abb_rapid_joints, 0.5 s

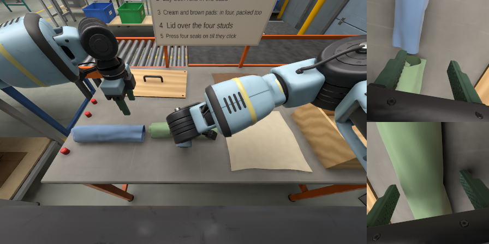R joints 126 10 -114 112 58 -76 21, 482 -3 38, 50 -1 -87, -87 0 -50, 89. L joints 123 40 -89 99 93 -93 -30, 525 192 143, 1 0 -100, 100 0 1, 61. Torso joints 381. Base. Head 0 53. Camera 197 0 474, 60 0 -80, 0 -100 0
T_ROB_R: MoveAbsJ [126.0,10.1,-113.5,111.7,58.0,-75.7,20.9], vmax, fine, tool0;
T_ROB_R: g_MoveTo 89.5;
T_ROB_L: MoveAbsJ [123.1,39.6,-89.0,99.2,93.3,-93.1,-30.2], vmax, fine, tool0;
T_ROB_L: g_MoveTo 61.1;
Set_torso [380.5];
Set_base [0.0,0.0,0.0];
Set_head [0.1,53.0];

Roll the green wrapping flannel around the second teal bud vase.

T_ROB_R: MoveAbsJ [124.9,9.5,-115.1,111.3,54.1,-75.8,22.7], vmax, fine, tool0;
T_ROB_R: g_MoveTo 71.3;
T_ROB_L: MoveAbsJ [123.2,39.5,-89.3,98.9,93.4,-92.8,-30.4], vmax, fine, tool0;
Set_torso [382.1];
Set_base [-0.2,0.0,0.0];
